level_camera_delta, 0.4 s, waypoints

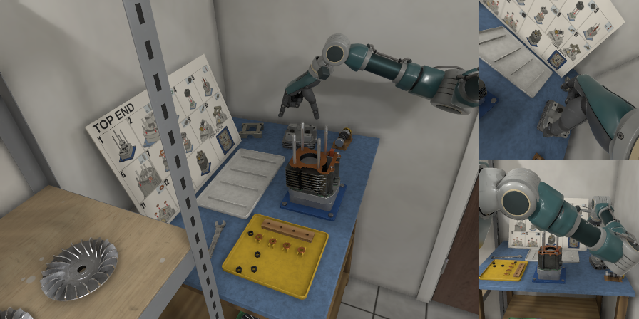R 130 492 935, 1 100 1, -94 1 33, 68, tips 16 -10 123, 15 102 125, 6 43 74, -10 40 66, -21 39 60. Base. Camera 1443, -6 57 82, 99 10 0

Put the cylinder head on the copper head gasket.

R512562576499494500501t500500500i500503499m500500500r500500499l501500499 B500500500
